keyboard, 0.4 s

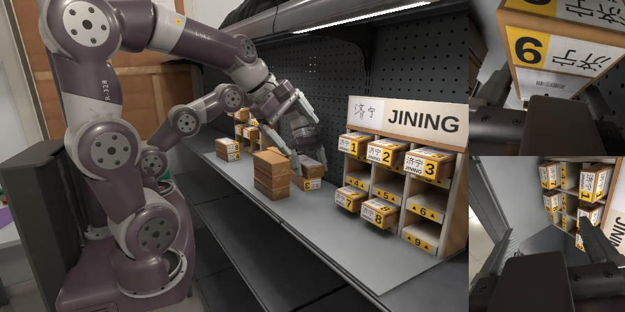R 138 152 602, 59 79 15, 70 -60 39, 91. L 252 360 882, 15 89 -43, 95 0 31, 91. Base. Camera 423, -2 31 95, 100 6 0

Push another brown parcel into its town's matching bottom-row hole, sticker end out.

L> x22
